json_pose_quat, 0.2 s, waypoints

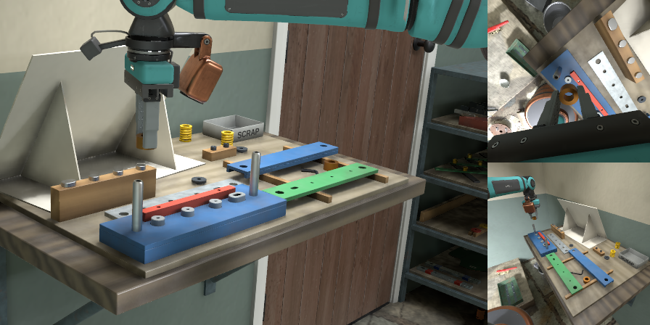R 339 578 184, 0 -1 -100, 100 -2 0, 31. Base. Camera -734 896 493, 87 -39 -29, -39 -92 7
{"arm": {"position": [0.339, 0.578, 0.184], "rotation": [0.003, 0.714, 0.700, -0.001], "gripper": 0.031}, "base": [0.000, 0.000, 0.000]}

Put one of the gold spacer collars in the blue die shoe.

{"arm": {"position": [0.317, 0.595, 0.182], "rotation": [0.000, 0.710, 0.704, 0.000], "gripper": 0.021}}
